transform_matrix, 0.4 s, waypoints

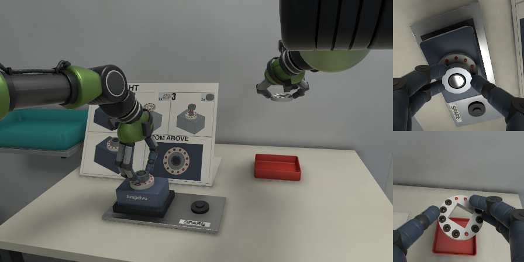R 766 -228 245, 80 1 -60, 11 -99 12, 44, tips 0 -32 145, 12 22 145, -12 37 147. L 536 95 100, 0 0 -100, 92 -39 0, 28, tips 0 23 144, 12 -22 146, -12 -22 146. Base. Camera -17 -187 419, 91 23 -34, 23 -97 -5
right matrix: 0.594 0.111 0.797 0.766 0.165 -0.986 0.015 -0.228 0.787 0.123 -0.604 0.245; gripper: 0.044; thumb: 0.000 -0.032 0.145; index: 0.012 0.022 0.145; middle: -0.012 0.037 0.147
left matrix: 0.393 0.920 0.004 0.536 0.920 -0.393 -0.001 0.095 0.001 0.004 -1.000 0.100; gripper: 0.028; thumb: 0.000 0.023 0.144; index: 0.012 -0.022 0.146; middle: -0.012 -0.022 0.146
base: 0.000 0.000 0.000

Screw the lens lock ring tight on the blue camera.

right gripper: 0.028; thumb: 0.000 -0.022 0.144; index: 0.012 0.021 0.145; middle: -0.012 0.019 0.143
left matrix: 0.687 0.726 0.001 0.536 0.726 -0.687 0.000 0.095 0.001 0.000 -1.000 0.101; gripper: 0.013; thumb: 0.000 0.015 0.143; index: 0.012 -0.016 0.145; middle: -0.012 -0.014 0.144
